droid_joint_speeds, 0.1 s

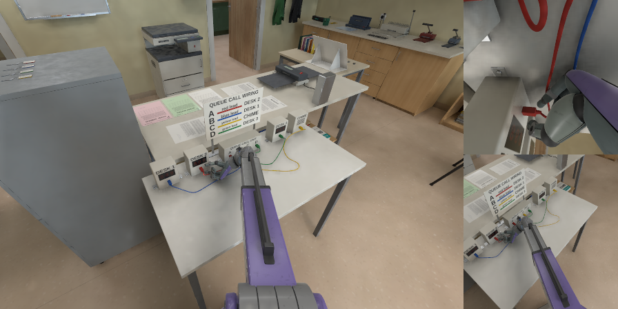R joints 37 75 200 56 -83 94, 710 -240 51, 71 70 2, -17 20 -97, 10, tips 15 28 122, 15 68 123, 7 36 87, -9 31 78, -18 32 70. Torso joints 681. Base. Camera 24 120 828, 60 -45 -66, -60 -80 0

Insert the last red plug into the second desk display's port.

[0.20, 0.22, -0.089, -0.05, -0.28, 0.07, 0.89, 0.000, 0.000, 0.000, 0.000, 0.000, 0.000, 0.000, 0.000, 0.000, 0.000, 0.000, 0.000, 0.000, 0.000, 0.000, 0.000, 0.000, 0.000, 0.00]
